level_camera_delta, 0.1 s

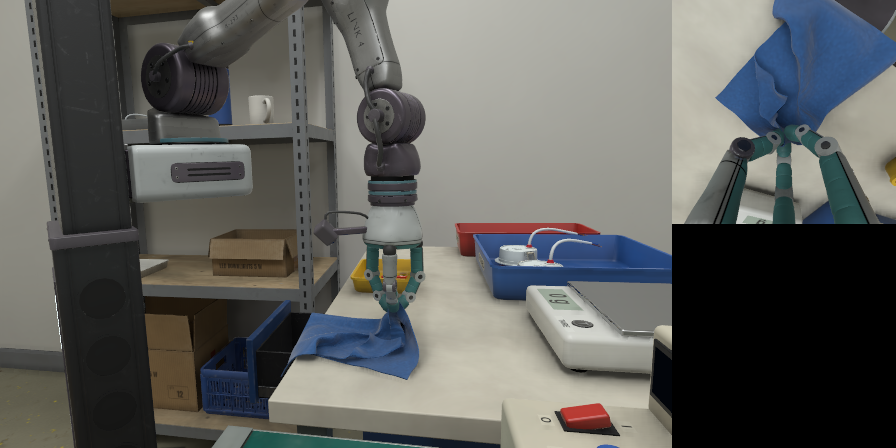R 67 182 542, 0 100 0, 24 0 97, 0, tips 0 -2 121, 6 4 123, -6 3 123. Camera 987, 0 14 99, 100 3 0

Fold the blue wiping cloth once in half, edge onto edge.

R463471498500505501545t500526478i466481464m533481463
